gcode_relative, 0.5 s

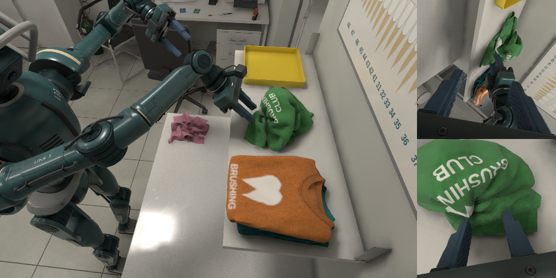R 680 63 1291, 73 -11 -68, -15 -99 0, 39. L 459 274 1368, 75 -49 -45, 51 -1 86, 59. Base. Camera 588 -457 1813, -4 62 -78, 100 6 0

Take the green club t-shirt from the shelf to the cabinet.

T1 G91 G1 X4.8 Y9.1 Z-19.2 A-0.5 B0.0 C0.0 S35.6
